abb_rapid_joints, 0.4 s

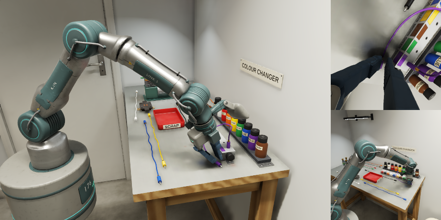R joints 14 35 89 23 43 30, 694 -97 29, 32 19 -93, 80 47 38, 11. Torso joints 36. Base. Camera 577 -801 506, -7 92 -39, 100 6 -4
MoveAbsJ [13.9,34.6,88.7,23.1,42.7,30.5], vmax, fine, tool0;
g_MoveTo 11.0;
Set_torso [36.1];
Set_base [0.0,0.0,0.0];

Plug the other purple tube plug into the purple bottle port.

MoveAbsJ [13.7,36.2,89.1,23.8,40.9,29.7], vmax, fine, tool0;
Set_base [0.0,-0.1,0.0];
